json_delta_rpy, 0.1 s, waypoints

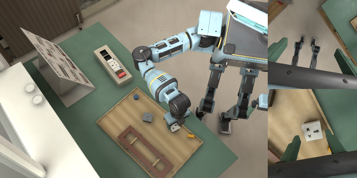R 487 -325 66, 0 0 -100, -65 76 0, 58. L 462 17 259, 0 0 -100, 0 -100 0, 110. Base. Camera 1002 -358 1204, -50 -16 -85, -23 97 -4

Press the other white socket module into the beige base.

{"right": {"position": {"x": -3.9, "y": -0.9, "z": -16.0}}, "left": {"position": {"x": -0.1, "y": -0.1, "z": 0.0}}, "base": {"forward": -0.1, "left": 0.1, "turn_left": 0.0}}
